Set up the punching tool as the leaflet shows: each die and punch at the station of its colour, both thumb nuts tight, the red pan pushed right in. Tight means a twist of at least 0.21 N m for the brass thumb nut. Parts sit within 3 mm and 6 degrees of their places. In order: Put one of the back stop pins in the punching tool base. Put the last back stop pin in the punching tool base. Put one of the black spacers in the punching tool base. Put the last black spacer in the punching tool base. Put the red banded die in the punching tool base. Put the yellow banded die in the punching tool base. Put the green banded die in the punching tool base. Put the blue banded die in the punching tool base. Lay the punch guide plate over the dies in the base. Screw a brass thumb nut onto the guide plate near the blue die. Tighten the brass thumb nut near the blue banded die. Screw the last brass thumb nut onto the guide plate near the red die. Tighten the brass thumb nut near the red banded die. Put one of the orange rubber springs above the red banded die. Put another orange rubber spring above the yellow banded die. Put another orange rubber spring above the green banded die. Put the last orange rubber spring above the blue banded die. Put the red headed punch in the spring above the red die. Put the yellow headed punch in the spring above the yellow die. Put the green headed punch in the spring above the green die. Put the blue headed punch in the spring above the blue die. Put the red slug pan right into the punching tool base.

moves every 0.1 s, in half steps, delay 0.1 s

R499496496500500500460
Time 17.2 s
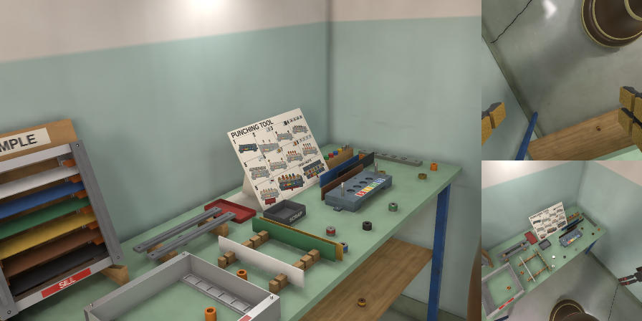C519 R700590506501600500411501455132e659446444

R488496507500494500460
R469496523500484500460
R445498544500474500500
R427498559500466500460
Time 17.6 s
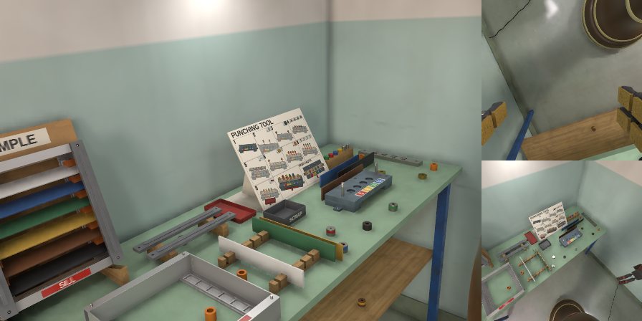C519 R695590510501600500414501448127e658446445

R416496566500460500460
R415496568502456501460
R415498568502456501460
R415496568501458502460
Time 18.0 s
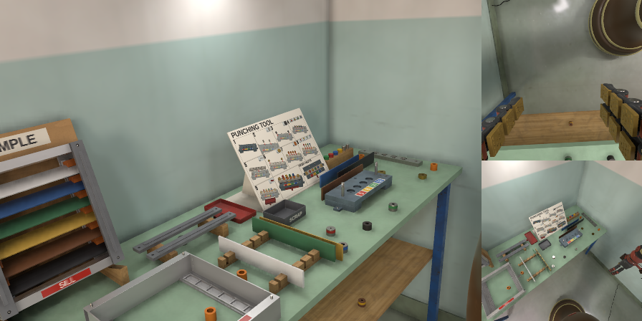C519 R678591525501600500434501425092e651448452

R415496568501458502460
R415496570502456501460
R413496571502456501461
R413496569501458502500
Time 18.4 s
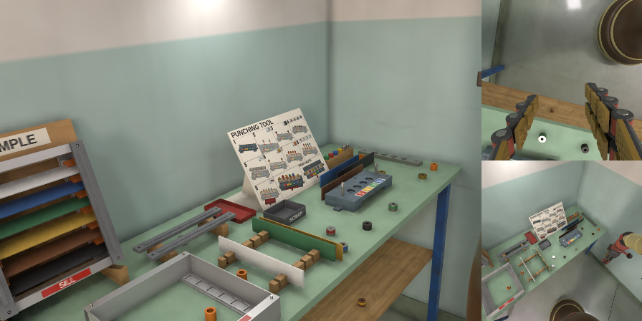C519 R659590541501600500461500408056e643452461

R413496569501458502500
R415496570501456502500
R415496570503456503500
R415496570503458503500
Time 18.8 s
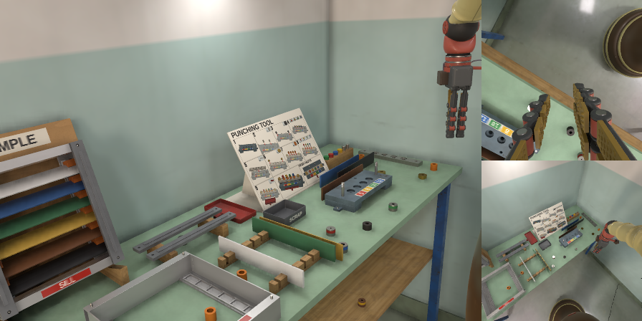C519 R641590557501600499492499400030e635458471

R415496568502458501500
R413496571502456501500
R413498569501456502500
R413498571501458502500
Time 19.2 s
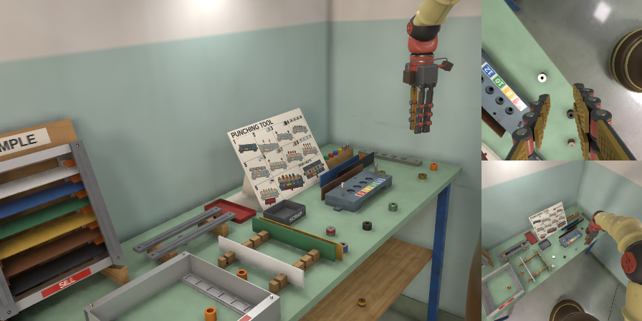C519 R622590572501600499525499403030e627466480

R413496571502458501500
R413496569502456501500
R415496568502458501500
R418496565502460501500
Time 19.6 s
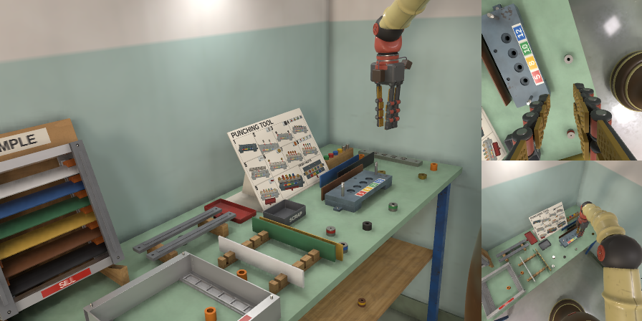C519 R603590588501600499554499416030e617478490

R430496556503466503500
R447498541503474503500
R471496522502484501500
R489494507
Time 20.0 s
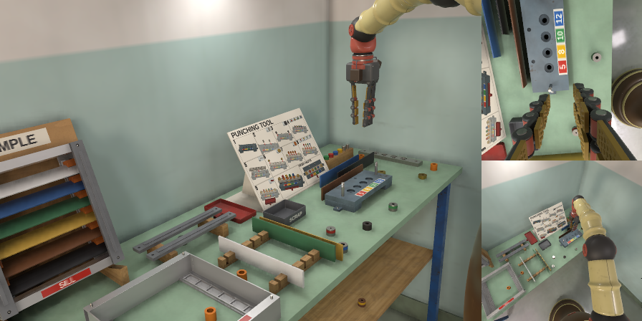C519 R589591600500600499572499431030e610493499

hold
hold
hold
hold
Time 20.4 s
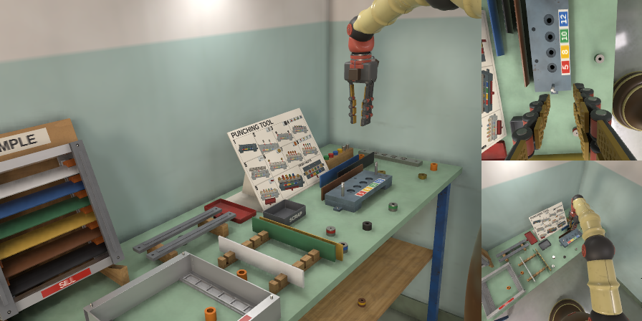C519 R589590600500600500573500431030e609495499

hold
R500496494
R500494492
hold
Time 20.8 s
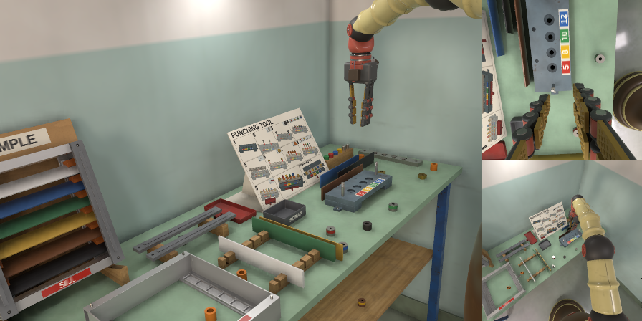C519 R589590600500600500573500431030e609495499

hold
hold
hold
B501499500
B504497500
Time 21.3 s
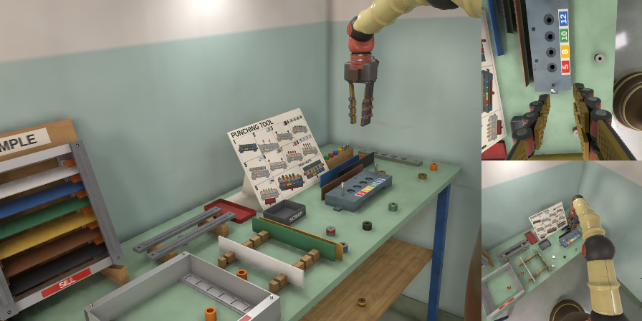C519 R589590600500600500573500431030e609494499

B507496500
B509494500
B511492500
B513490500
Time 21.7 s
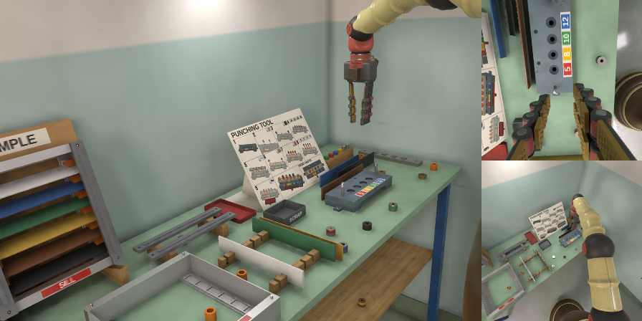C519 R589590603500600500573500431030e610495502

B516489500
B518488500
B520486500
B523484500
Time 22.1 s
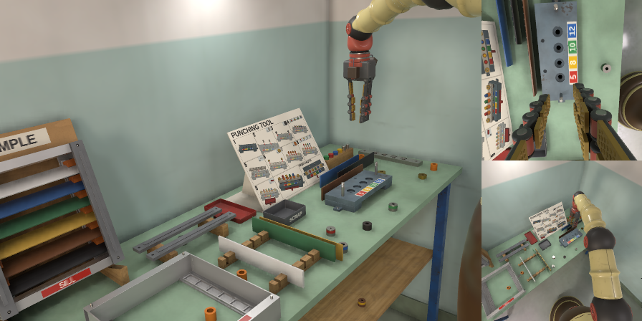C519 R591590611500600500573500431030e611494510

B525483500
B526482500
B527481500
B529480500
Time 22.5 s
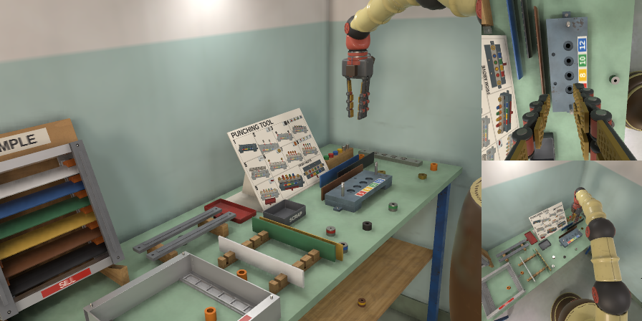C519 R592590624500600500573500431030e613495523

B530479500
B531478500
B533478500
B534477499
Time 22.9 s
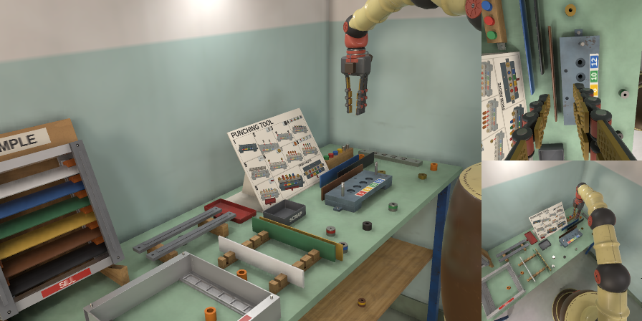C519 R595590639500600500573500431030e615494538

B534477499
B534477500
B534476500
B534476500
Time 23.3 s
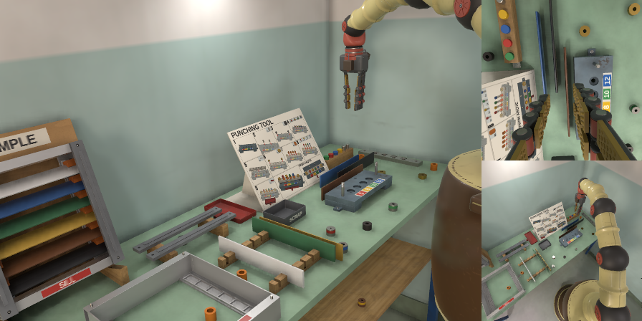C519 R597590657500600500573500431030e617494555

B534477500
B533477500
B533477500
B532477500
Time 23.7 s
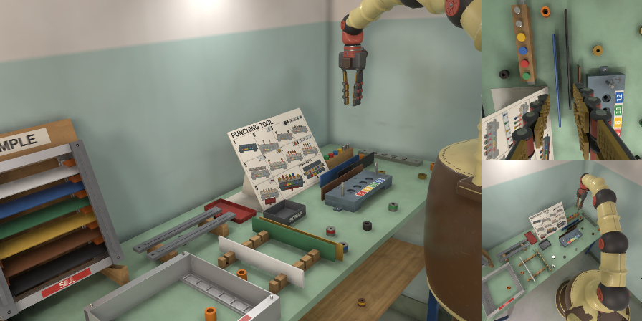C519 R600590674500600500573500431030e620494573

B531478500
B530479500
B529480500
B527481500
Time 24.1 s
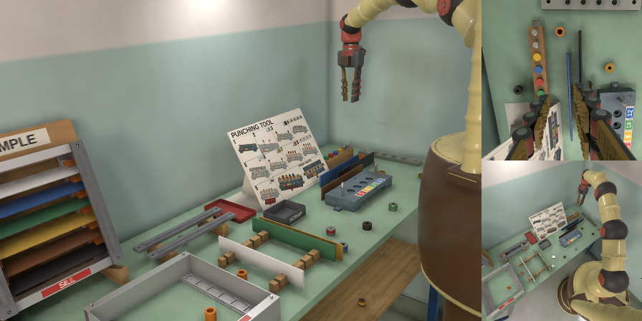C519 R603590690500600500573500431030e623494589

B526483500
B524484500
B522485500
B520486500
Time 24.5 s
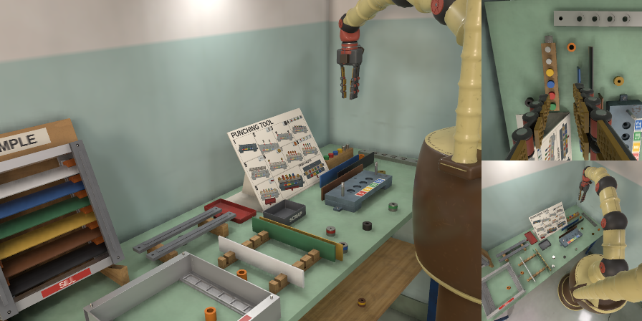C519 R604590704500600500573500431030e625494602

B518487500
B516489500
B513491500
B511493500
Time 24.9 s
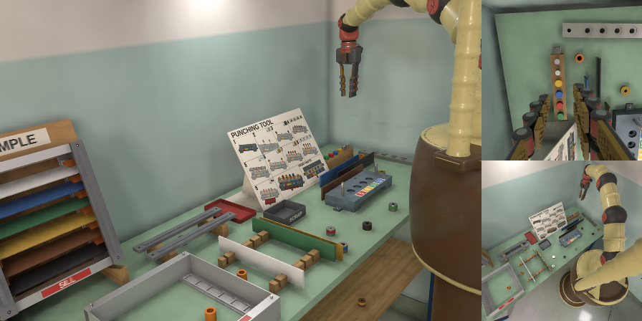C519 R606590713500600500573500431030e626494612

B508494500
B506496500
B504497500
hold
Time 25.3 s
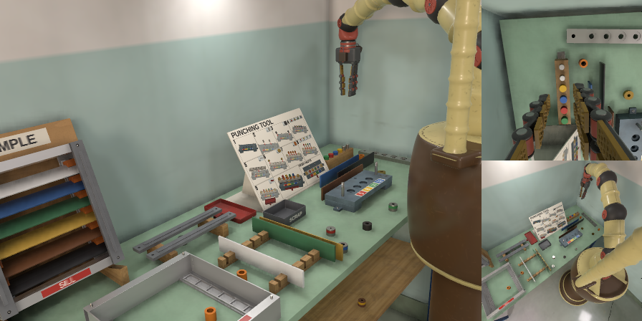C519 R606590718500600500573500431030e627494616

hold
hold
hold
hold
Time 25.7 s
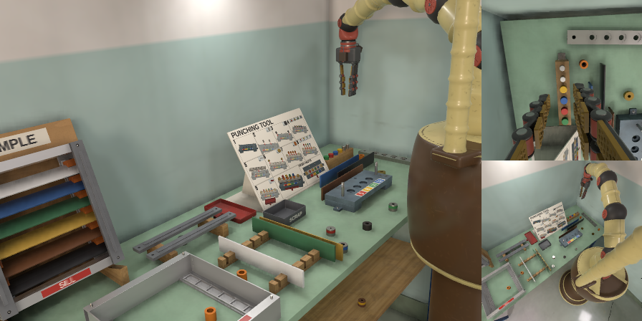C519 R607590718500600500573500431030e627494617

hold
R503518497
R508542498500498500500
R508560498
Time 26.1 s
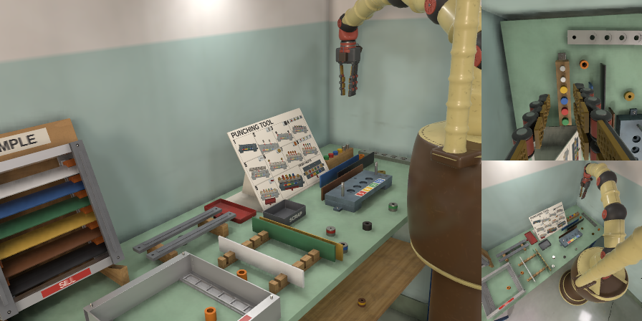C519 R607593718500600500573500431030e627497618

R504564499
R501564498
R500562494
R500558494
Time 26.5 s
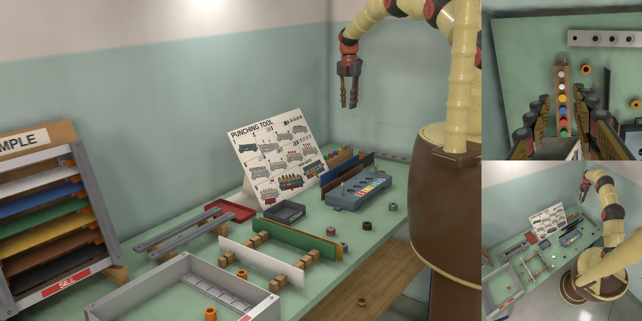C519 R608606719500600499573499432030e627503620

R500560494
R499562496
R499562496
R499560496
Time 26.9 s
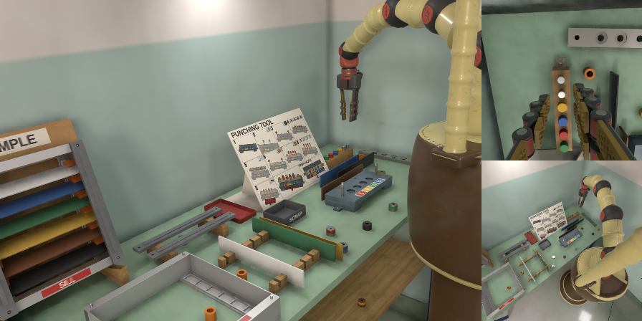C519 R608620719500600499573499432030e627511622

R501560496
R501562496
R501560496
R498556494
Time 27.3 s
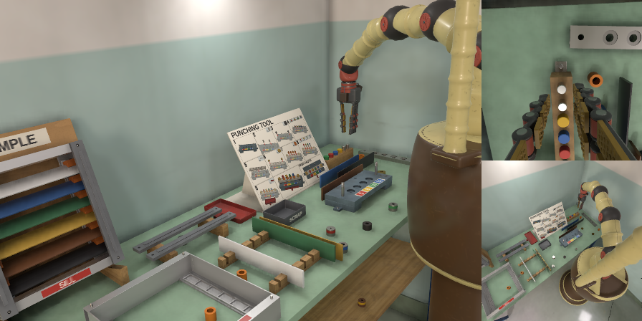C519 R608634719500600499573499432030e626521624

R499550496
R499536496
R501520496
R501504496
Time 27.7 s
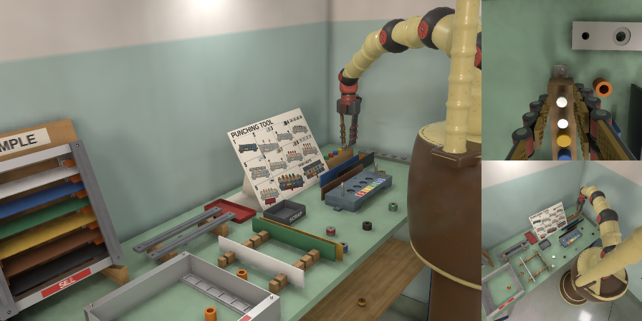C519 R608646719500600499573499432030e626530625

R500500494
hold
hold
hold
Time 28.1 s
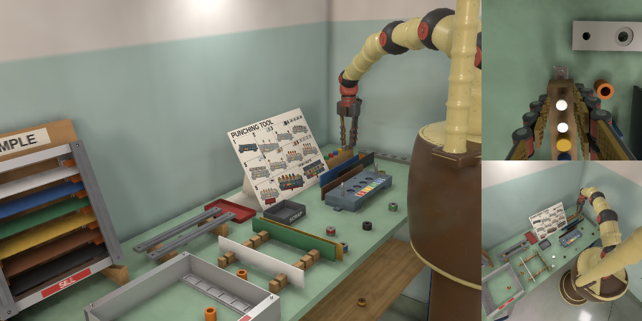C519 R608647719500600500573500432030e626531625

R499494496
R498492494
R500492494
hold
hold
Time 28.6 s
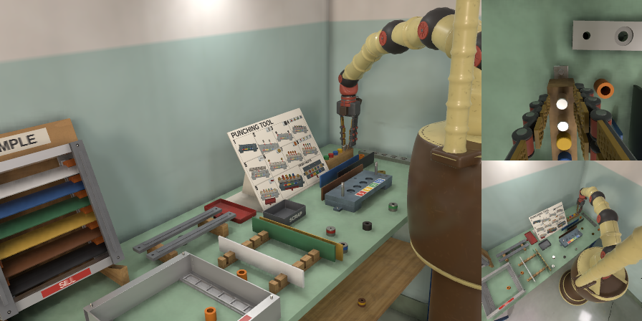C519 R608646719500600500573500432030e626531625

hold
R499496496500500500470
hold
hold
hold
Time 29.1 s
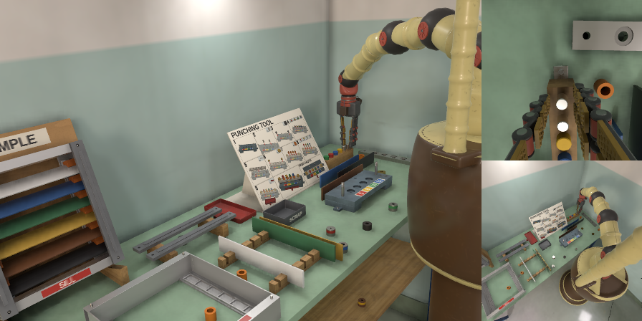C519 R608647719500600500573500432030e626531625

hold
hold
hold
hold
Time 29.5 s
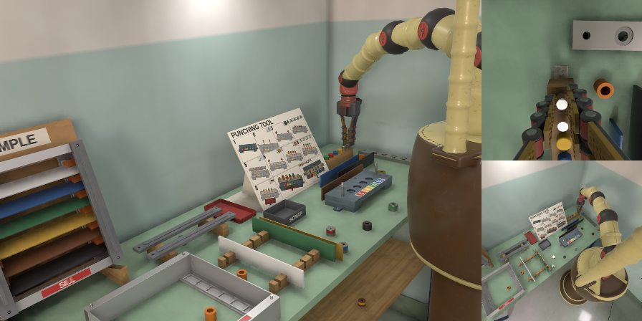C519 R608647719500600500573500432015e626531625

hold
hold
R500472494
R500446492
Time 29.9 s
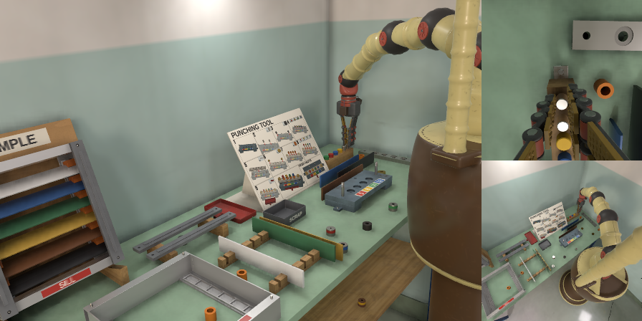C519 R608647719500600500573500432015e626531625

R498420478
R494416456
R489432428
R487458404
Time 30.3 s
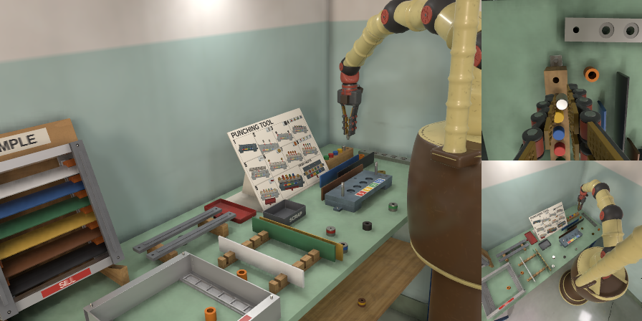C519 R607631713500600501573501432015e626514622

R486482392
R486492392
R485498390
R485496390
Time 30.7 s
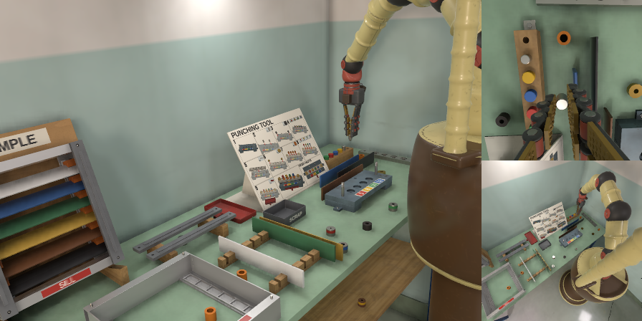C519 R604628691500600501573501432015e624493612

R486494392
R486496392
R486498392
R488498392
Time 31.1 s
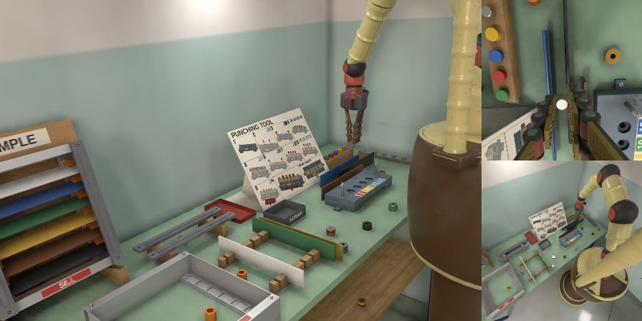C519 R601628668500600501573501432015e622481602

R488496392
R488496392
R488504393
R488516402
